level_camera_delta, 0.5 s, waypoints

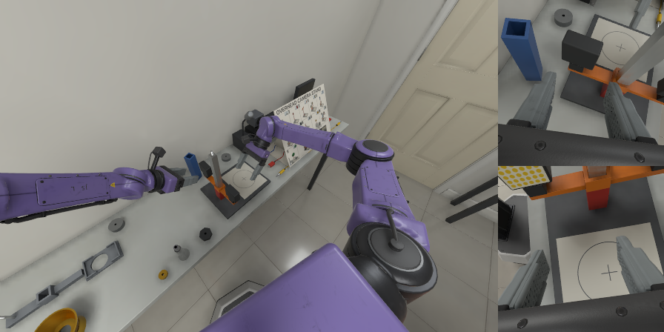R -13 545 446, -45 78 -44, -70 0 72, 78. L -224 487 379, 43 64 64, 83 0 -56, 56. Base. Camera 660, 0 75 66, 100 0 0

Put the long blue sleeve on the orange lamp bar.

R500501500500501500500 L426512544505486497500 B500500501
